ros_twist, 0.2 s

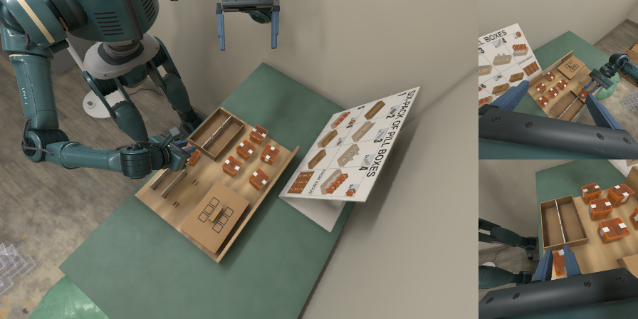R 479 -98 88, -12 73 -68, 99 16 0, 22. L 496 107 359, 59 -46 -67, -68 -72 -10, 110. Camera 807 -271 739, -26 35 -90, 70 71 8

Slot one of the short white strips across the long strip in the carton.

right_twist: {linear: {x: 0.007, y: -0.242, z: 0.002}, angular: {x: -0.11, y: -0.02, z: 0.01}}
right_gripper: {position: 0.022}
left_twist: {linear: {x: 0.000, y: 0.000, z: 0.000}, angular: {x: 0.00, y: 0.00, z: 0.00}}
left_gripper: {position: 0.110}
